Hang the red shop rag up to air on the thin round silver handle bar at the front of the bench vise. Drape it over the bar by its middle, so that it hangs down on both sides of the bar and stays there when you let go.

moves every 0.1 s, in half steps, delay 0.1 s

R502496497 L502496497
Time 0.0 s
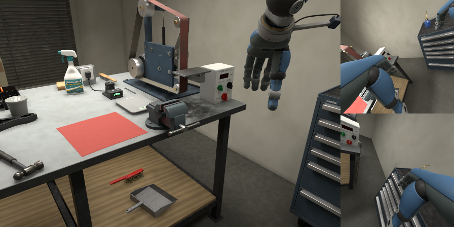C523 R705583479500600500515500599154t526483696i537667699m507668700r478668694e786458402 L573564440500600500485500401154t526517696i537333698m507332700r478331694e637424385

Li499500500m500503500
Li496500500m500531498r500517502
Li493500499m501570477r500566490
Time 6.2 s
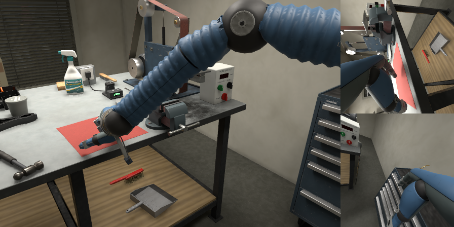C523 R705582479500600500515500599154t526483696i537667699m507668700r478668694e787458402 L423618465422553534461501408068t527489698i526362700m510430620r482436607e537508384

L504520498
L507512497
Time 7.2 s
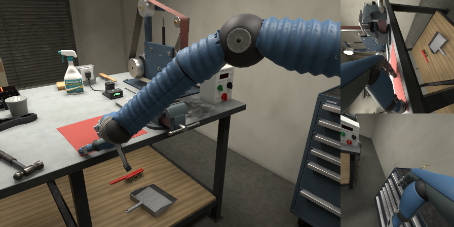C523 R705583479500600500515500599154t526483696i537667699m507668700r478668694e787458402 L422623465422553534461501408068t524489698i526362700m510430620r482436607e535515382

hold
Lt503496500i501505500
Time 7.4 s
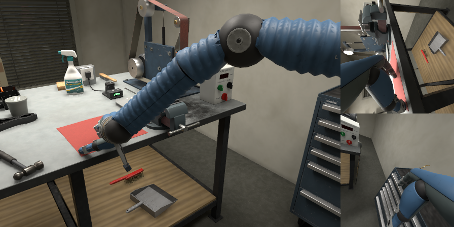C523 R705583479500600500515500599154t526483696i537667699m507668700r478668694e787458402 L422624465422553534460501408065t524488698i526365700m510430620r482436607e535515382

Lt503495500
Li500505500
Lt503495500i500505500
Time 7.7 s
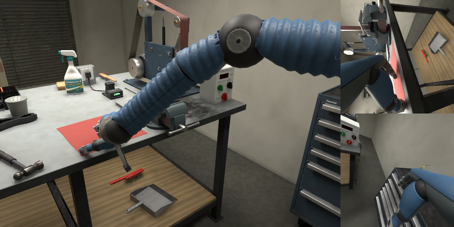C523 R705583479500600500515500599154t526483696i537667699m507668700r478668694e787458402 L422624465422553534460501408060t523485698i526368700m510430620r482436607e535515382

Lt503495500i500505500
Lt503495500i501505500
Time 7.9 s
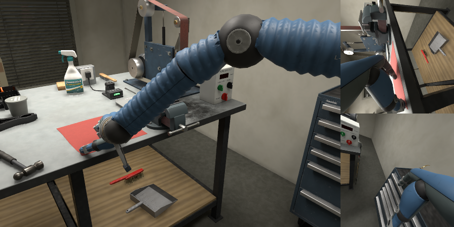C523 R705583479500600500515500599154t526483696i537667699m507668700r478668694e787458402 L422624465422553534460501408058t523484697i526371700m510430620r482436607e535515382

Lt503495500i501505500
Lt503495501i500505500
Lt503495501i500505500
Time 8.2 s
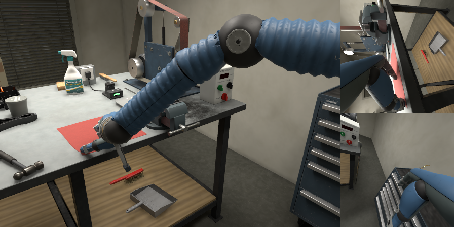C523 R705583479500600500515500599154t526483696i537667699m507668700r478668694e787458402 L422624465422553534460501408053t523480697i526374700m510430620r482436607e535515382

Lt503495501i500505500
Lt503495500i500505500
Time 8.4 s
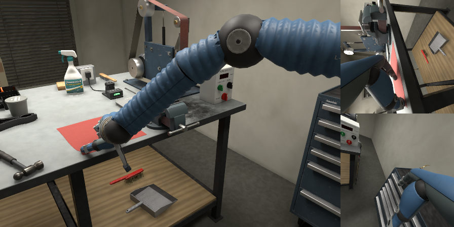C523 R705583479500600500515500599154t526483696i537667699m507668700r478668694e787458402 L422624465422553534460501408050t523478698i526376700m510430620r482436607e535515382

Lt503495500i500505500
Lt503495500i500505500
Lt503495500i500505500
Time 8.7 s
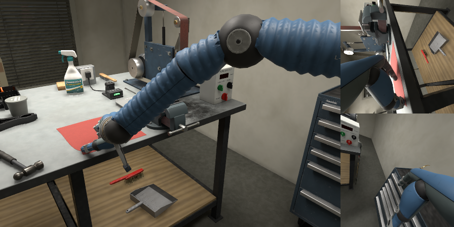C523 R705583479500600500515500599154t526483696i537667699m507668700r478668694e787458402 L422624465422553534460501408045t523475698i526379700m511430620r482436607e535515382

Lt503494500i501505500
Lt503494500i501506500
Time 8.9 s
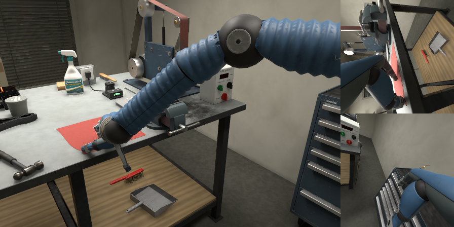C523 R705583479500600500515500599154t526483696i537667699m507668700r478668694e787458402 L422624465422553534460501408043t523474698i526380700m511430620r482436607e535515382

Lt503493500
Lt503493500i501505500
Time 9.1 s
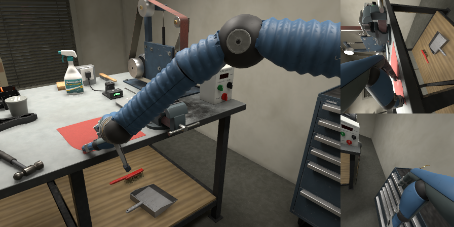C523 R705583479500600500515500599154t526483696i537667699m507668700r478668694e787458402 L422624465422553535460502408039t523471698i526381700m511430620r482436607e535515382

Lt503493500i501506500
Lt503493500
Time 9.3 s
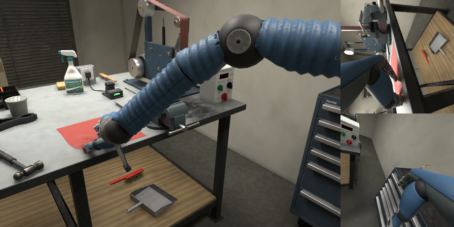C523 R705583479500600500515500599154t526483696i537667699m507668700r478668694e787458402 L422623466422553535460502408035t524467698i527383700m511430620r482436607e535515382

Lt502494500i500506500
Lt502495500i500506500
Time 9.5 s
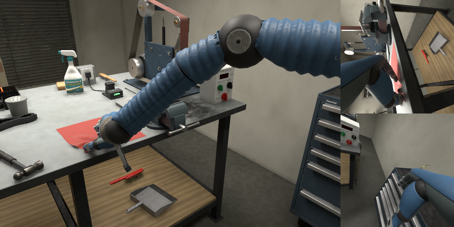C523 R705583479500600500515500599154t526483696i537667699m507668700r478668694e787458402 L422623466423553535460502408030t524464698i527386700m511430620r482436607e535515382

Lt503496500i501506500
Lt503496500i501507499
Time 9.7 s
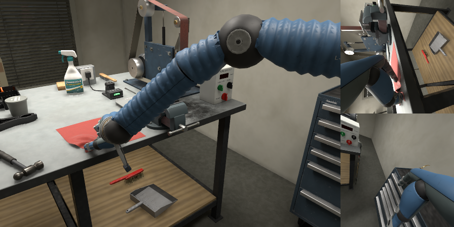C523 R705583479500600500515500599154t526483696i537667699m507668700r478668694e787458402 L422623466423553535460502408026t524461698i527387700m511430620r482436607e535515382

Li501508499
Lt502497501i501507500
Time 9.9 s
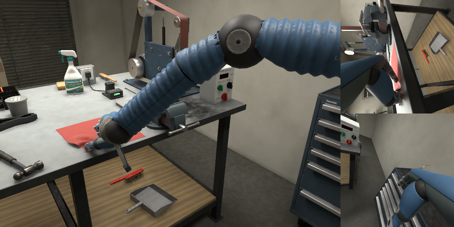C523 R705583479500600500515500599154t526483696i537667699m507668700r478668694e787458402 L422623466423553535460502408023t524459698i527390700m511430620r482436607e535515382

Lt502497500
Lt502496500i501506500
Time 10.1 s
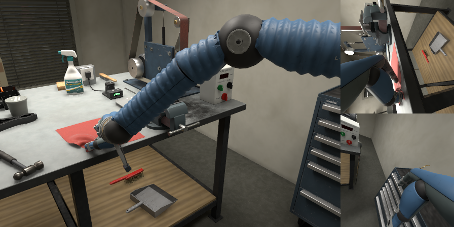C523 R705583479500600500515500599154t526483696i537667699m507668700r478668694e787458402 L422623466423553535460502408020t524458698i528393700m511430620r482436607e535515382

Lt502495500i501508500
hold
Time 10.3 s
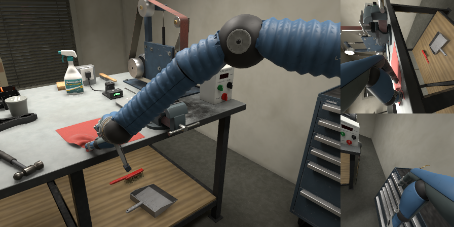C523 R705583479500600500515500599154t526483696i537667699m507668700r478668694e787458402 L422623466423553535460502408018t525456698i528394701m511430620r482436607e535515382

Lt501496500i501508499
Lt501495500i501509499
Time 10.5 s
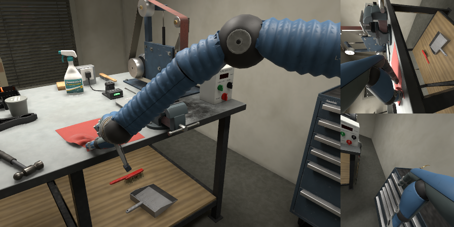C523 R705583479500600500515500599154t526483696i537667699m507668700r478668694e787458402 L422623466423553535460502408014t525453698i528398701m511430620r482436607e535515382

Lt501495500i501509499
Lt501495500
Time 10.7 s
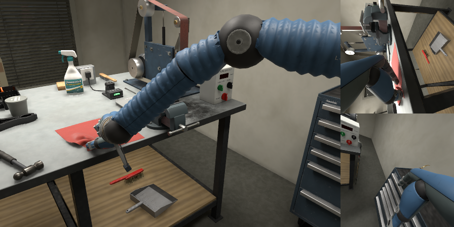C523 R705583479500600500515500599154t526483696i537667699m507668700r478668694e787458402 L422623466423553535460503408011t525452698i528400701m511430620r482436607e535515382

Lt501495500i501508499
Lt501495500i501508499
